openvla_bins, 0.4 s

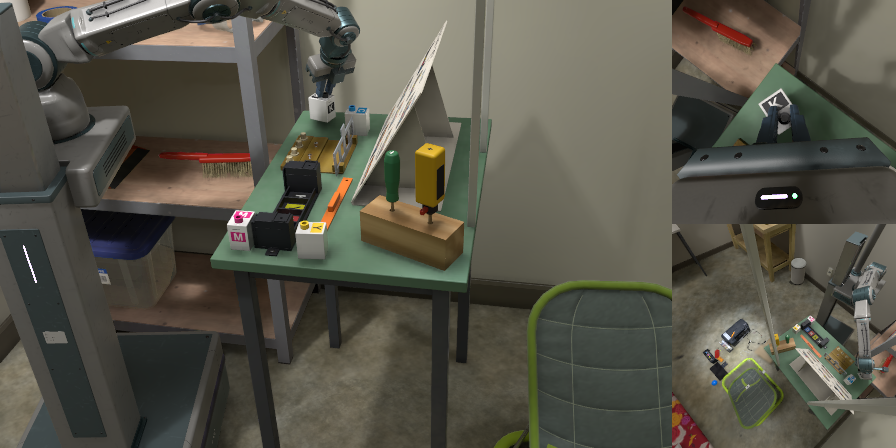R -30 -336 1922, -19 50 84, 88 -30 37, 16. Base. Camera 856, -6 -84 -54

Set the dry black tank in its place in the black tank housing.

122 124 94 106 162 161 23 128 128 128
